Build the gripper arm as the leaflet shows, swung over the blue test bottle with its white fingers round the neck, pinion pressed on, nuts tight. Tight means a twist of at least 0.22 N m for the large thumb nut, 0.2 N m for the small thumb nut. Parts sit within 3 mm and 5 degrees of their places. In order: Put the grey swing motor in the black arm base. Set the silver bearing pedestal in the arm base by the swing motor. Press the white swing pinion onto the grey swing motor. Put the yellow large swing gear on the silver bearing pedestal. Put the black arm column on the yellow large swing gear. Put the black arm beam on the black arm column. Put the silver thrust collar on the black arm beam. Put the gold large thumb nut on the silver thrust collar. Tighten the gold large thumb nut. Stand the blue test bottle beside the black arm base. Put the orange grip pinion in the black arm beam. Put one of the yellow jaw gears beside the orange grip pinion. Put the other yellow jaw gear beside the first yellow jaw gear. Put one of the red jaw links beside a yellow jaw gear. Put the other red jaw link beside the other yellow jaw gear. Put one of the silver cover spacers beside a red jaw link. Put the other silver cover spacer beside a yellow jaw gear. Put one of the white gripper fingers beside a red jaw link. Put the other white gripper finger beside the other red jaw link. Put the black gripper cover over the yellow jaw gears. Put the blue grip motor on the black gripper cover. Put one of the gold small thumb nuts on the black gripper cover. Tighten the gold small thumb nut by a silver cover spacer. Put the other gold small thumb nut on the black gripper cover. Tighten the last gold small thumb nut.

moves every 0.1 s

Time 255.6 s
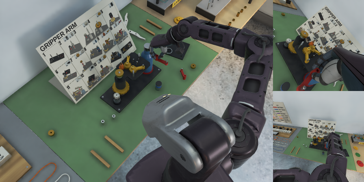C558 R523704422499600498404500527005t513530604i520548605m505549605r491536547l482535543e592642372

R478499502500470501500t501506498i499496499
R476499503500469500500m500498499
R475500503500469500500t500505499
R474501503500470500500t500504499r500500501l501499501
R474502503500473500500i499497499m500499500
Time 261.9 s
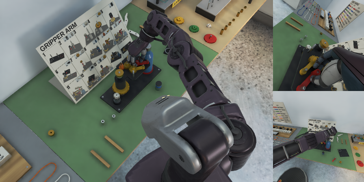C558 R504716424502600499414501449019t512522604i520552605m505556605r492534550l482535545e540655378

Rt501500500i500505501
Rr500500503l500500501
Ri500505501r500500503l501499503
Rt500501500i500505501
Ri500506501
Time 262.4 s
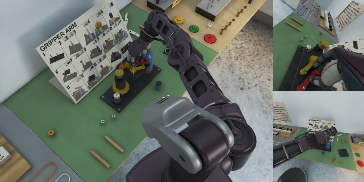C558 R504716424502600499414501449020t513522604i520554605m505556605r492534555l482533550e540655378

R499499498
R501490499500501500500
R505481499500504500500i501505501
R514481500501510500500i501502500e547471508
R524487500501516500500i500498499e556479504
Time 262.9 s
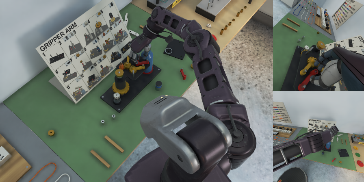C558 R508710425502600499409501458023t513522604i520560606m505556605r492534556l482533550e551646381

R530492502500522500500i500497499e556486498
R531495501500526500500i500497500e555491495
R529498500500527501500e553498490
R528498501500528501500e548499487
R527499501500529500500e541496486
